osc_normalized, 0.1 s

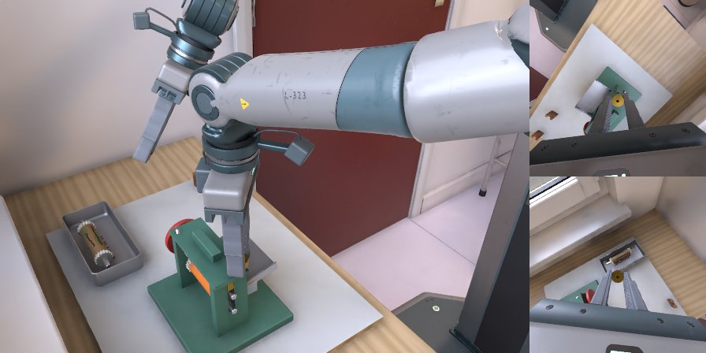R 642 -353 978, 50 -10 -86, -54 -81 -22, 27. L 613 -92 924, 0 0 -100, 65 76 0, 27. Base. Camera 853 365 1428, -43 -69 -58, -84 53 -1

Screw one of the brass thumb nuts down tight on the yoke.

[0.000, 0.000, 0.000, 0.000, 0.000, 0.000, 0.65, 0.000, 0.000, 0.000, 0.000, 0.000, 0.162, 0.65, 0.000, 0.000, 0.000]
